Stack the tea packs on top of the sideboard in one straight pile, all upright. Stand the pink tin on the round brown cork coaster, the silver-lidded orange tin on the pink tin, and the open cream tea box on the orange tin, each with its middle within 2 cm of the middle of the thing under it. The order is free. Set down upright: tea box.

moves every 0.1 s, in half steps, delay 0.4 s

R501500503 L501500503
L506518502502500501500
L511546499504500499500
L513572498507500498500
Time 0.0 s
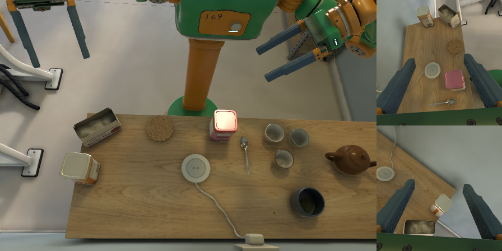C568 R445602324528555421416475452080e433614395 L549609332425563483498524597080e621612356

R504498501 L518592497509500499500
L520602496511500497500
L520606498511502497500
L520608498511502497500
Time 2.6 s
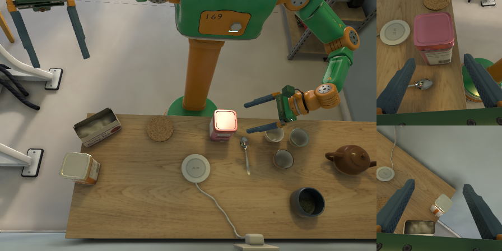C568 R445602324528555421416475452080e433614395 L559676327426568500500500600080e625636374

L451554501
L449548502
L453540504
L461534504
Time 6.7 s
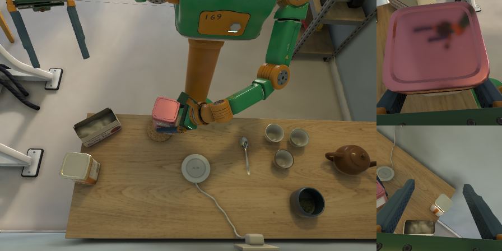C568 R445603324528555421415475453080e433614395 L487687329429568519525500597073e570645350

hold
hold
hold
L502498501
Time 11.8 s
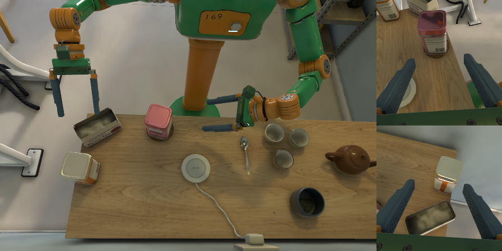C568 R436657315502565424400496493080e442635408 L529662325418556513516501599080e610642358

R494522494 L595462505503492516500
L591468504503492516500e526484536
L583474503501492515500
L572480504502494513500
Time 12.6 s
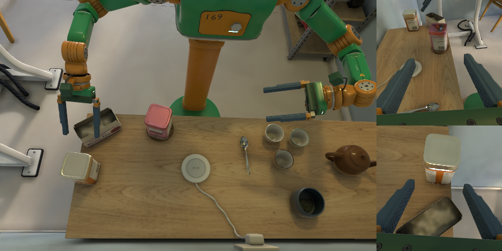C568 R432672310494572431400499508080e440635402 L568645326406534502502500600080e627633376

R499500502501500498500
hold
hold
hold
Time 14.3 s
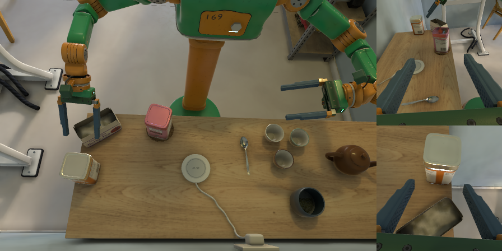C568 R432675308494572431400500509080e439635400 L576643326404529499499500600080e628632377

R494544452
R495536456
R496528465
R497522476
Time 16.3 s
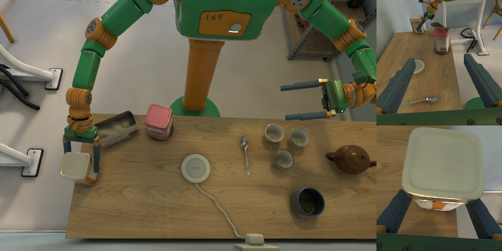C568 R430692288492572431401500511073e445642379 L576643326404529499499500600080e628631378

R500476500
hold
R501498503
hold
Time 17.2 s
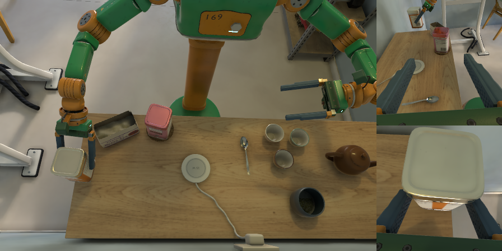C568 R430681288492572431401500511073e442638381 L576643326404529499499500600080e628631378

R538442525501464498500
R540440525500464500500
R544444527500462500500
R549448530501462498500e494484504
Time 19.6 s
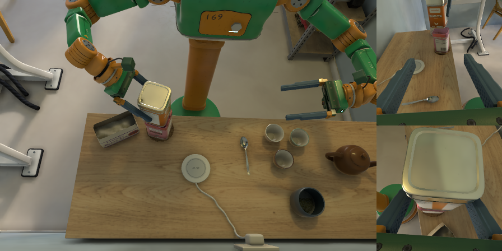C568 R487659328567572481473500404073e437629388 L576643326404529499499500600080e628631378

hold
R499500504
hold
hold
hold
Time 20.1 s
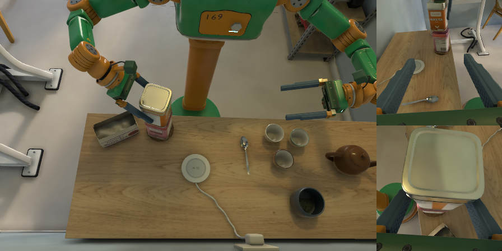C568 R487661328566572481473500404073e437629388 L576643326404529499499500600080e628631378

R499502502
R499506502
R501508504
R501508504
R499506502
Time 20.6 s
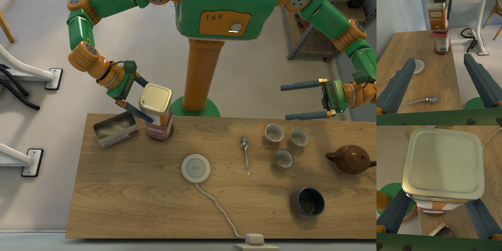C568 R487661328566572481473500404073e437630388 L576643326404529499499500600080e628631377

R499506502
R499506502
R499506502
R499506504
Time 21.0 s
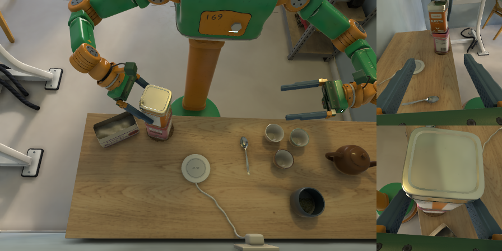C568 R487663328567572481473500404073e437630388 L576643326404529499499500600080e628631377

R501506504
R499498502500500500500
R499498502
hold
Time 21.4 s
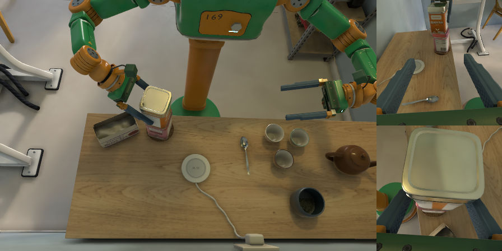C568 R487664328567572481473500404073e437631389 L576643326404529499499500600080e628631377

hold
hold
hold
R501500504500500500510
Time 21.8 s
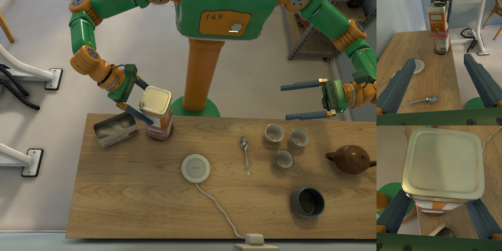C568 R487664328567572481473500404073e437631388 L576643326404529499499500600080e628632377

hold
hold
hold
R480482508
R458464514
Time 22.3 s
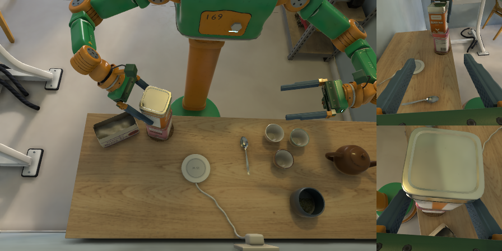C568 R487664328567572481473500404080e437631389 L576643326404529499499500600080e628631377

R441450519
R435446519500498500500
R443456513498488499500
R456470507494478500500
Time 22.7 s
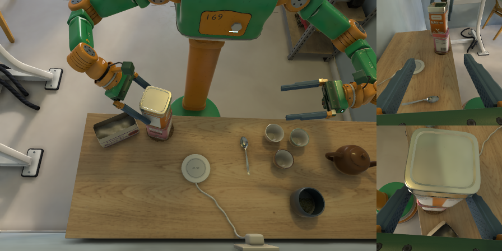C568 R483660329567572481473500404080e437629390 L576643326404529499499500600080e628631377

R467488498486474504500
R476504490480474508500
R480520483479476514500
R481532479477478520500
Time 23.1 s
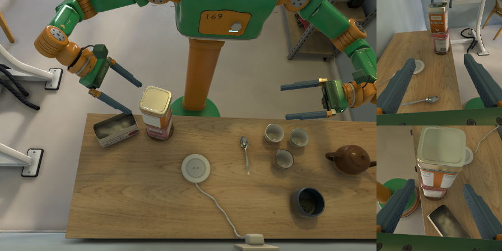C568 R471651332569571485481497402080e435624389 L576643326404529499499500600080e628632377

R484542478478480522500
R486546477482480524500
R483548482490478526500
R479546487495478528500
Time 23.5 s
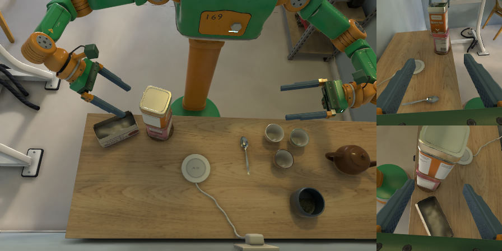C568 R466655328565575486500481402080e434620386 L576643326404529499499500600080e628631378

R475542492502478528500
R472536497508478528500
R470530501512480527500
R470526503512482527500
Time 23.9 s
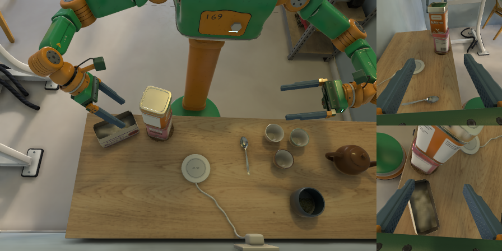C568 R462665323553584489520475405080e437625380 L576643326404530499499500600080e628631378

R470520503511486525500
R472514503510488520500e510490476
R475512505509490518500e507486479
R480508504506492514500
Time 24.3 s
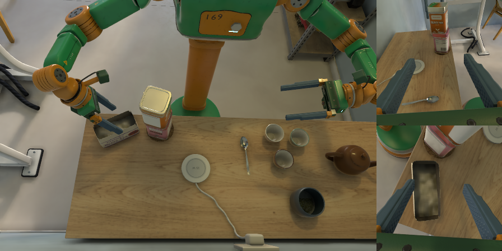C568 R456672322537593503539487409080e441627370 L576643326404529499499500600080e628631378

R489504503504496508500
hold
hold
hold
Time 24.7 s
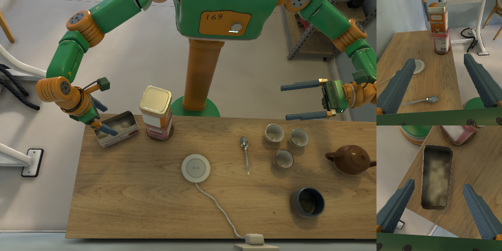C568 R451675323524596512547499412080e442625366 L576643326404529499499500600080e628631378

Re497492501
Re493480502
Re491472501
R499498502e493474502
Re496476501
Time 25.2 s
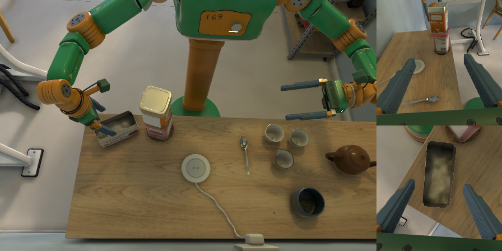C568 R450675323523596513547500412080e442624365 L576643326404529499499500600080e628631378

Re497478501
R499500502e498476499
Re498474499
R499498502497500501500e497476497
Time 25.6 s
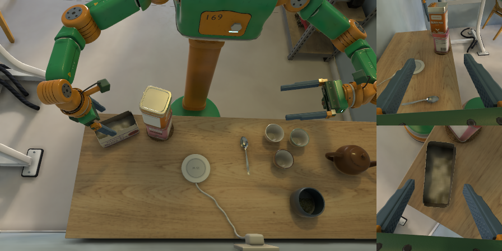C568 R450675323523596513547500412080e441619366 L576643326404529499499500600080e628631378

R499498502e499478497
Re502476492
Re504476493 Le501500498
R499500504e506468494
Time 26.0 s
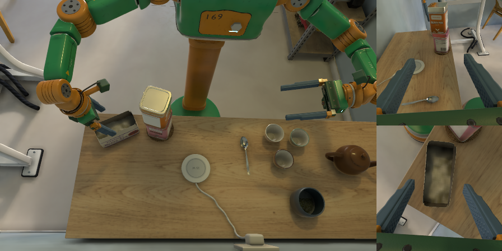C568 R450675323523596513547500412080e440613366 L576643326404529499499500600080e628631378

Re505474491
Re507474492
R499500504e508476488
Re507482490
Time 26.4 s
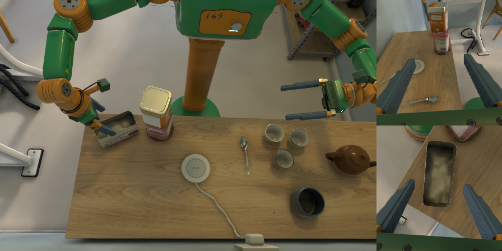C568 R450675322523597512547499412080e440608366 L576643326404529499499500600080e628631378

R499500502
hold
hold
R508526507499502502500
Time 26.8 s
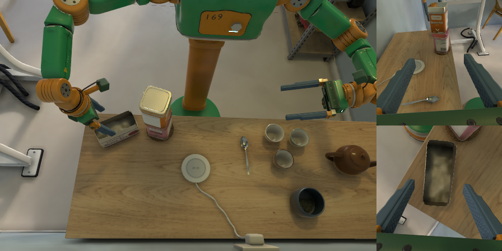C568 R450675323524596512547500412080e441603364 L576643326404529499499500600080e628631378

R513552511e496528501
R513568513502502501500e497544497
R510574509500502500500e501540492
R506570506e508534488
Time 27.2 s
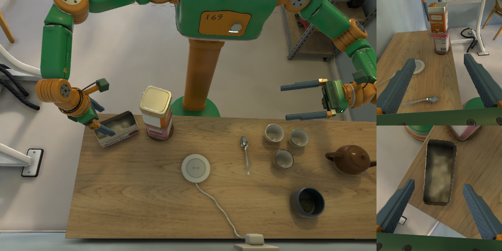C568 R450676323523596512547500412080e441604364 L576643326404529499499500600080e628631378

R505560504
R504546506
R503532505
R501516503
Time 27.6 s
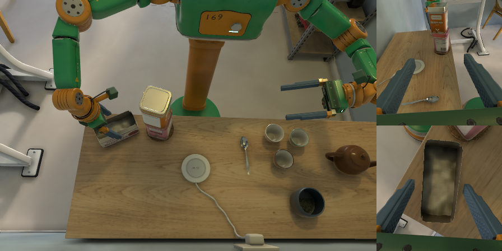C568 R453691324523597513546501411080e442612363 L576643326404530499499500600080e628631378

hold
hold
hold
hold
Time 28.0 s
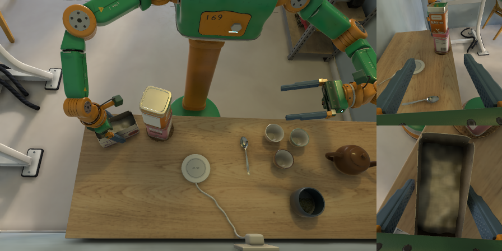C568 R454700325523596512546500411080e443616361 L576643326404529499499500600080e628631378

R501500503500500500480
hold
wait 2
R499490502
R501474503500500500494
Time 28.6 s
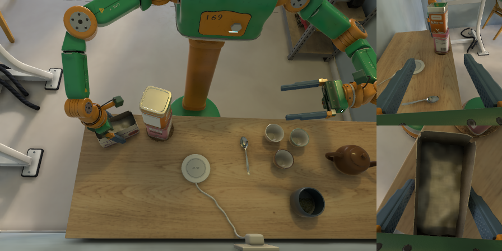C568 R454700325523597512545500411066e443616361 L576643326404529499499500600080e628631378

R501458503
R501448503
R503446503
R503452503
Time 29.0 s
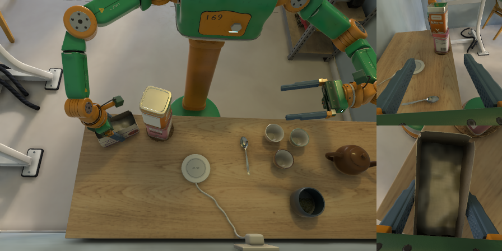C568 R454699325523597512546500411065e442614362 L576643326404529499499500600080e628631378

R501468503
R501486503
hold
hold
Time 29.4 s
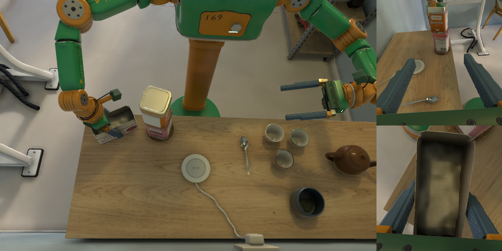C568 R454688325523597512546500411064e440610366 L576643326404529499499500600080e628631378

hold
R501470503
R502438501
R502414501
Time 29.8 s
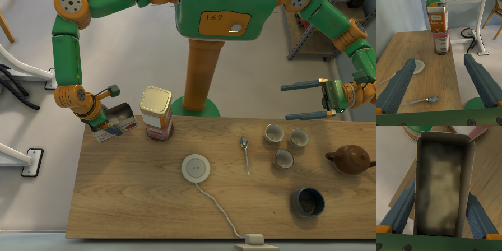C568 R454685325523597512546500411064e440609366 L576643326404529499499500600080e628631378

R501400503
R504392501
R504392501503504499500e508464494
R504396501501514498500e508462494
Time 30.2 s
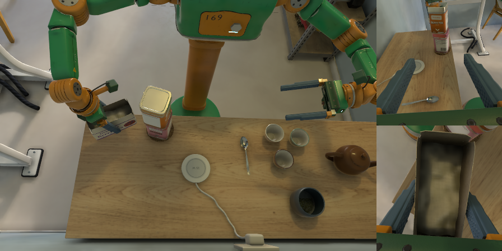C568 R454674325522597511546500411064e439606368 L576643326404529499499500600080e628631378

R506402500501524498500e509466497
R516408501500532500500e509470497
R530416503500536500500e510466503
R553430504501538498500e508474502
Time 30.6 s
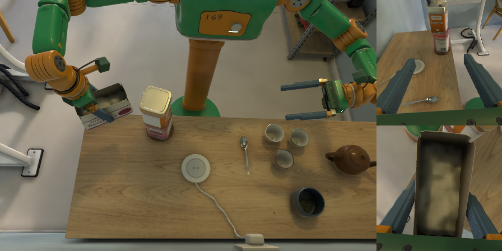C568 R454651325523597510542500409064e440599369 L576643326404529499499500600080e628631378

R572446506501538496500e506482500
R584468508501538496500e504484506
R589486510499538496500
R587496509499534496500
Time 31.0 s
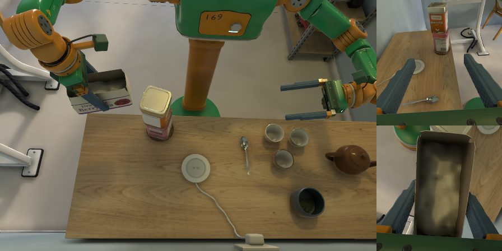C568 R460633325524597504517500401064e441593370 L576643326404529499499500600080e628631378

R579504509499532496500
R563516507499528496500
R546526508501522496500
R525532506501512496500
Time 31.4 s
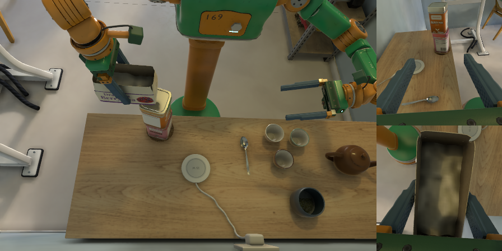C568 R478629327524597497490500401064e442590371 L576643326404529499499500600080e628631378

R511530504499506497500
R503518503
R501506503
hold
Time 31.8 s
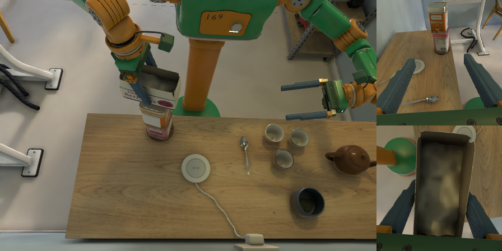C568 R488635328524597493474500404064e442590370 L577643326404529499499500600080e628631378

hold
hold
R499504502
R499508504
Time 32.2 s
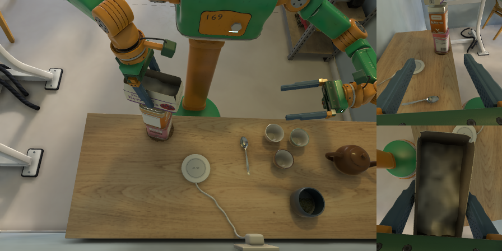C568 R488637328525597492472500404064e442591370 L576643326404529499499500600080e628631378

R499508504
R499508502
R499506502
R499506502
R499506504
